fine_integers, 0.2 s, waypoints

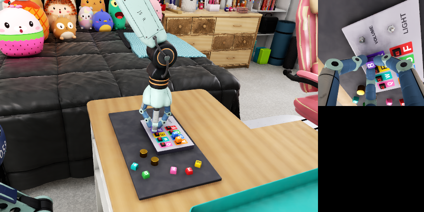R 495 2 47, -2 2 -100, 64 -77 -2, 14, tips 0 -16 145, 12 7 145, -13 7 145. Base. Camera 240 -656 517, 33 81 -49, 94 -34 7
49460,151,4727,-29339,-10617,135,1410,0,-1634,14529,1179,680,14467,-1341,716,14523,0,0,0

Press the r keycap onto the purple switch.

49458,149,3578,-29335,-10605,173,0,0,-581,14027,330,82,13970,-94,-182,13773,5,-4,0
